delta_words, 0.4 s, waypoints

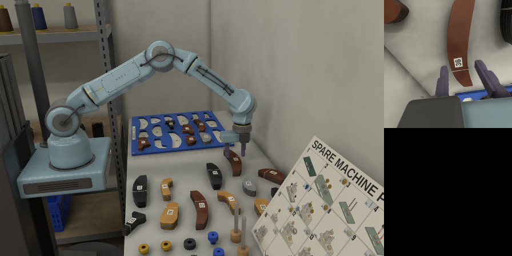R 166 542 1095, 0 100 0, -99 0 -10, 47. Base. Camera 1367, -1 37 93, 100 3 0

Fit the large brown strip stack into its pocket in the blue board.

R down 21 B500500500
